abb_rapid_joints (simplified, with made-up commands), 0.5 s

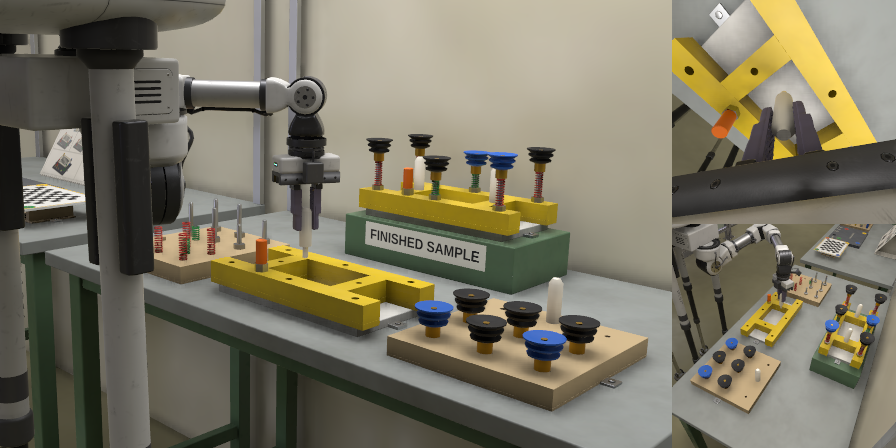R joints -74 105 80 123 72 90 64, 628 69 99, 1 0 -100, 91 -40 1, 21. Torso joints 617. Base. Camera -397 -976 407, 71 67 -21, 69 -72 2
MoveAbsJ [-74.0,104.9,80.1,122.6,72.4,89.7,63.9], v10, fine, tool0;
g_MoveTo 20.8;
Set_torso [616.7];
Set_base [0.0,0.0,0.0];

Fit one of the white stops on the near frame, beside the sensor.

MoveAbsJ [-81.0,103.2,80.2,123.6,73.8,90.6,69.9], v100, fine, tool0;
g_MoveTo 0.0;
Set_base [0.1,-0.1,0.0];
